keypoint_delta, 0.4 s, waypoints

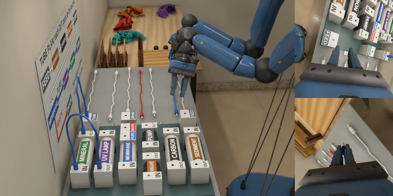R 107 756 1808, -33 90 27, 74 43 -52, 13. L 98 703 1319, -21 86 -46, -95 -29 -11, 29. Base. Camera 848, -1 48 88, 100 3 0

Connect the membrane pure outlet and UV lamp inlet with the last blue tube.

R501482509508515387489493394 L504544575510503497511500499 B500500500
